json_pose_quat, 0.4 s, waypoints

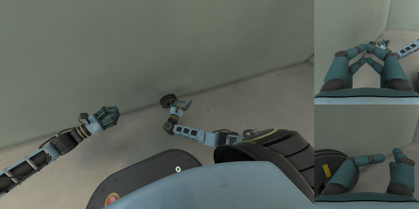R 501 -365 148, 68 -71 16, -72 -70 -2, 25, tips 18 25 104, 19 66 131, -19 66 131, -19 -91 116. L 460 48 287, 37 -93 -5, -93 -37 1, 0, tips 19 5 130, 19 -8 130, -19 -7 130, -19 6 130. Base. Head -22 52. Camera 124 -30 711, 57 -23 -79, -38 -93 0
{"right": {"position": [0.501, -0.365, 0.148], "rotation": [0.291, 0.593, -0.260, 0.704], "gripper": 0.025, "thumb": [0.018, 0.025, 0.104], "index": [0.019, 0.066, 0.131], "middle": [-0.019, 0.066, 0.131], "ring": [-0.019, -0.091, 0.116]}, "left": {"position": [0.460, 0.048, 0.287], "rotation": [0.387, 0.602, -0.404, 0.570], "gripper": 0.000, "thumb": [0.019, 0.005, 0.130], "index": [0.019, -0.008, 0.130], "middle": [-0.019, -0.007, 0.130], "ring": [-0.019, 0.006, 0.130]}, "base": [0.000, 0.000, 0.000], "head": [-0.387, 0.907]}

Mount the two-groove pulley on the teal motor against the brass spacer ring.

{"right": {"position": [0.501, -0.365, 0.160], "rotation": [0.258, 0.584, -0.297, 0.710], "thumb": [0.018, 0.024, 0.104], "middle": [-0.019, 0.065, 0.131], "ring": [-0.019, -0.085, 0.121]}, "left": {"position": [0.460, 0.048, 0.288], "rotation": [0.386, 0.603, -0.404, 0.570], "thumb": [0.019, 0.004, 0.129], "index": [0.019, -0.004, 0.129], "middle": [-0.019, -0.003, 0.129], "ring": [-0.019, 0.004, 0.129]}, "head": [-0.396, 0.902]}
